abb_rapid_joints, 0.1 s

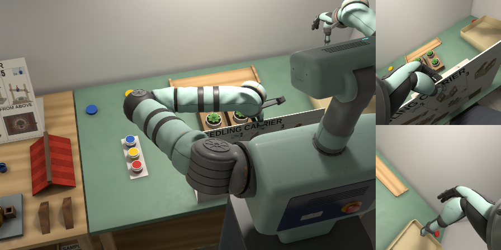R joints 45 58 -31 95 78 -87 58, 555 -306 335, 0 0 -100, 100 5 0, 77, tips 13 -6 105, 18 84 106, 3 84 105. L joints 65 38 -74 132 80 -98 143, 288 -7 273, -35 -33 -88, -93 2 36, 0, tips 13 -33 104, 19 -43 105, 2 -44 104. Torso joints 410. Base. Camera -426 414 1363, 57 -15 -81, -24 -97 1
T_ROB_R: MoveAbsJ [45.2,57.9,-31.2,95.4,77.7,-87.0,57.7], vmax, fine, tool0;
T_ROB_R: g_MoveTo 76.9;
T_ROB_R: Set_thumb [12.8,-5.6,104.7];
T_ROB_R: Set_index [17.8,83.9,105.6];
T_ROB_R: Set_middle [3.1,83.8,105.4];
T_ROB_L: MoveAbsJ [64.8,38.2,-74.2,131.7,80.3,-97.8,143.0], vmax, fine, tool0;
T_ROB_L: g_MoveTo 0.0;
T_ROB_L: Set_thumb [13.1,-33.5,104.1];
T_ROB_L: Set_index [18.8,-43.1,104.6];
T_ROB_L: Set_middle [1.9,-43.6,104.4];
Set_torso [409.7];
Set_base [0.0,0.0,0.0];

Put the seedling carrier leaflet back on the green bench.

T_ROB_R: g_MoveTo 77.0;
T_ROB_R: Set_thumb [12.9,-5.6,104.7];
T_ROB_R: Set_index [17.8,83.2,105.5];
T_ROB_R: Set_middle [3.1,84.6,105.3];
T_ROB_L: MoveAbsJ [64.4,38.5,-72.9,127.5,83.1,-94.7,137.6], vmax, fine, tool0;
T_ROB_L: g_MoveTo 0.3;
T_ROB_L: Set_thumb [16.4,-58.5,91.9];
T_ROB_L: Set_index [16.5,-28.1,97.0];
T_ROB_L: Set_middle [3.8,-34.4,99.6];
